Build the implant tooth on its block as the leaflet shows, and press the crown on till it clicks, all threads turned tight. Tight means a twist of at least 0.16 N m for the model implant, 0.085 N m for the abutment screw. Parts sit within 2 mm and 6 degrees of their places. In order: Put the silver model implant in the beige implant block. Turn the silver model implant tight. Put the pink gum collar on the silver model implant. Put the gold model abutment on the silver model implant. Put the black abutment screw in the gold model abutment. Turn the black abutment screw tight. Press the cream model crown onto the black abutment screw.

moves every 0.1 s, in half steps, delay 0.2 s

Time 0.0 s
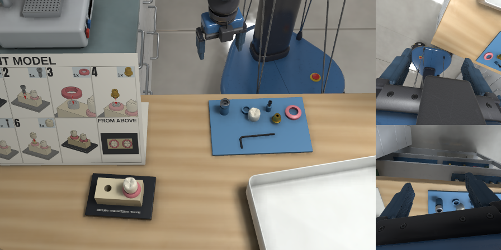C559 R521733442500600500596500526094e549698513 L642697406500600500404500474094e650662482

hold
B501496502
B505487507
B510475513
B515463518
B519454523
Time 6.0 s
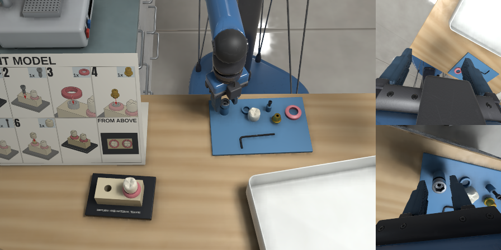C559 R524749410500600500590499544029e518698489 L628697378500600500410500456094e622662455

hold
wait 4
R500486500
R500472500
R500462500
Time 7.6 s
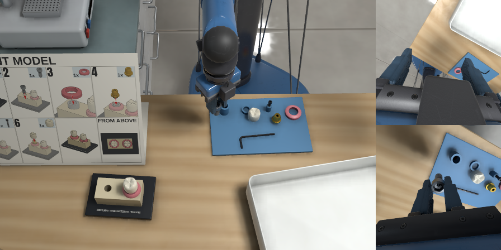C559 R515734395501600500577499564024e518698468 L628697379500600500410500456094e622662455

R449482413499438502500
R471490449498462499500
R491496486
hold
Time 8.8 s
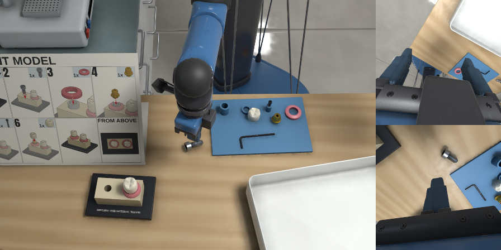C559 R505730374501600500539499592000e516694450 L630697379500600500411501455094e624662455

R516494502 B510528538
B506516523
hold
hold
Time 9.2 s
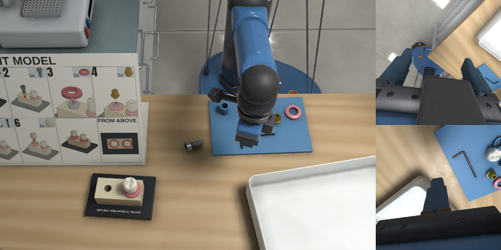C559 R542729371500600500527500596000e541694447 L666698392499600500417499444094e647662466

hold
hold
hold
hold
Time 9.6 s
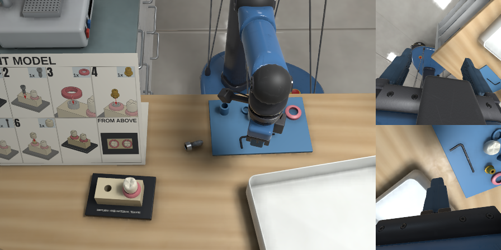C559 R538730370502600500527499596000e540694447 L660696391501600500417501444094e646662466

hold
hold
hold
R487504499501498498540 B500500500
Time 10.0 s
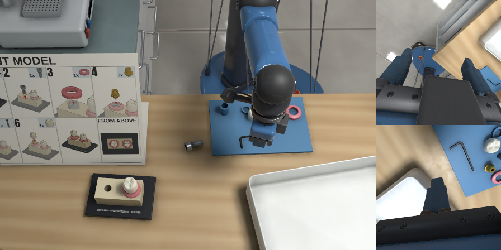C559 R542730371500600500526500596000e541694447 L665698392499600500417500444094e647662467

R486506503503494497500
R479510509506488496500
R459518516507478492500
R439528523510470487500
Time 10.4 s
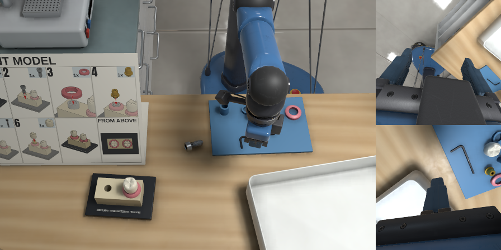C559 R539731371502600501524498597000e540694447 L662697392500600500417501444094e646662466

R421534526510464480500 L497498501
R410538526508460475500
R408540526505460472500
R414538526501462470500
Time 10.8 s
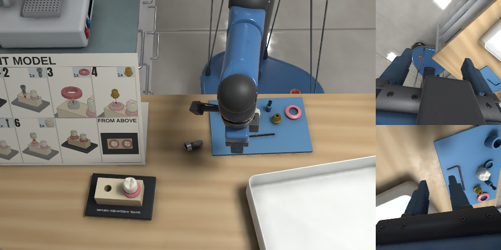C559 R524738376513599511498489599040e533693446 L664697392500600500417500444094e647662467

R424532523496468473500
R434528519493472475500
R451522515492480482500
R466514510494488487500
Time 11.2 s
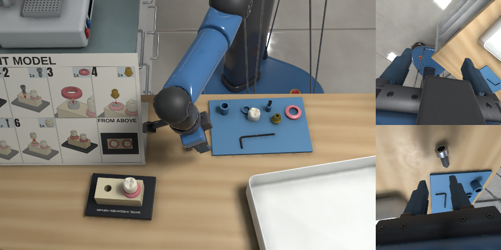C559 R507745380529594516472492596040e525691443 L663697392500600500417500444094e646662467

R481506505496492494500
R493502501
R497502501500500500500
hold
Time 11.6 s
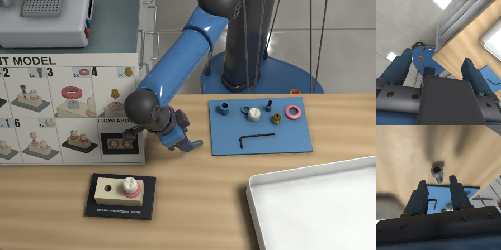C559 R499749383538591516461500592040e519688441 L664697392500600500417500444094e647662467

hold
hold
hold
hold
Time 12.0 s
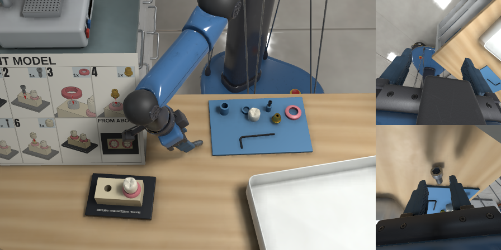C559 R499749383538591516461500592040e519688441 L664697392500600500417500444094e647662467

hold
R500498500
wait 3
R500502500
R500504500
R502506501
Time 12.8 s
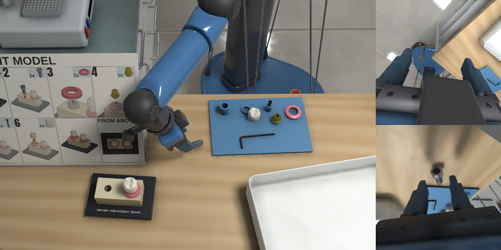C559 R499749383538591516461500592040e519688441 L664697392500600500417500444094e647662467

R502510501
R502516501
R502520501
R502526501
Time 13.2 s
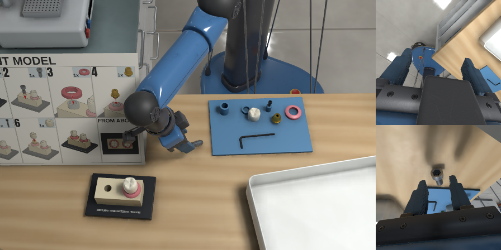C559 R499751383538591516461500592040e519688441 L664697392500600500417500444094e647662467

R500530500
R500526500
R500518500
R500510500
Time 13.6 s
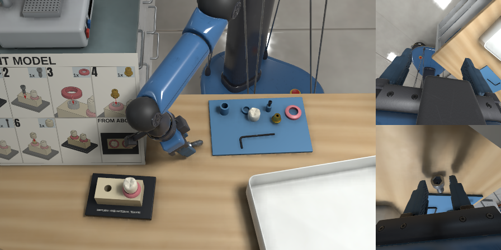C559 R500756383538591516461500592040e518688440 L664697392500600500417500444094e647662467

hold
hold
R499500502500500500460
hold
hold
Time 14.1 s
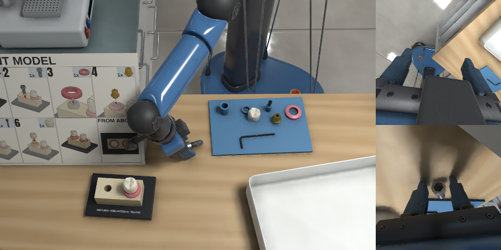C559 R500759383538591516461500592040e518688440 L664697392500600500417500444094e647662467

R500498500
hold
hold
hold
